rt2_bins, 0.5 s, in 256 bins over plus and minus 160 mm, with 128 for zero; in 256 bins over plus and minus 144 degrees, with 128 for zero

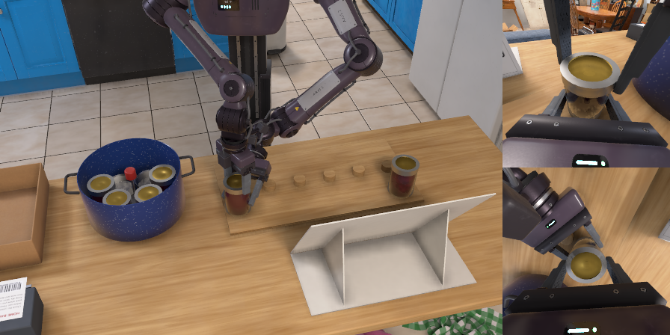R 575 11 113, 0 0 -100, 76 65 0, 74. L 571 12 48, 85 -30 -44, -33 -94 0, 70. Base. Camera 1666 139 1115, -75 -6 -66, -6 100 -3

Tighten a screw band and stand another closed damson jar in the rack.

0 129 127 128 128 128 90 98 128 128 128 128 128 128 127 128 128 128
